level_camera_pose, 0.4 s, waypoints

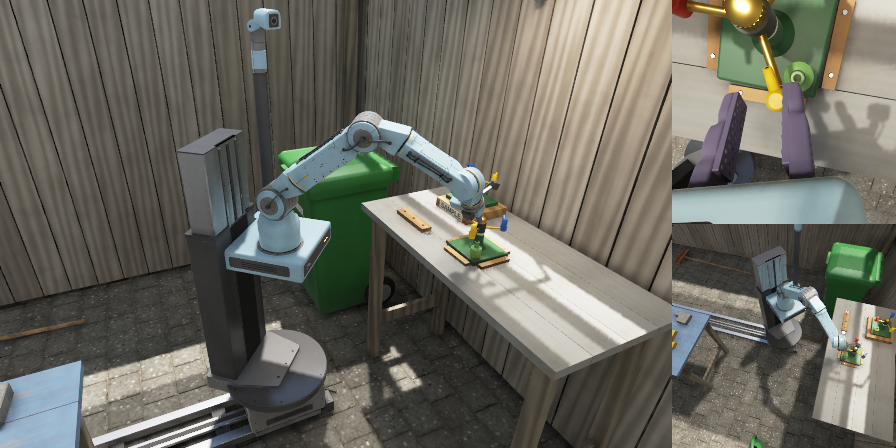R 457 670 1264, 41 82 40, 69 1 -72, 28. Base. Camera 832, 0 48 88, 100 0 0
R614667566541582540569501428028 B500500500

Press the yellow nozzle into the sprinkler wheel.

R612669568541582540569501427028
